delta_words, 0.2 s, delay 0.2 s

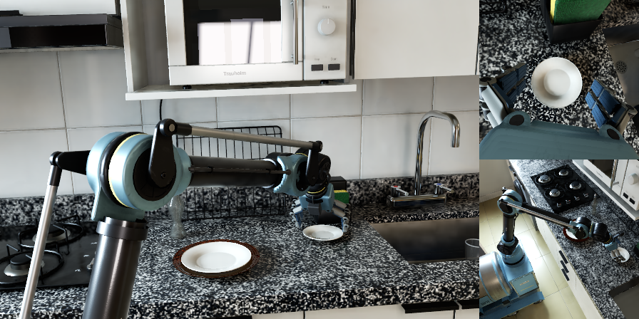R 223 474 1226, 22 81 54, 93 -1 -37, 120. Camera 518, -1 22 98, 100 3 0

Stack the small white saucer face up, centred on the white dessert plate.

R right 8 down 18 away 20 tipaway 0
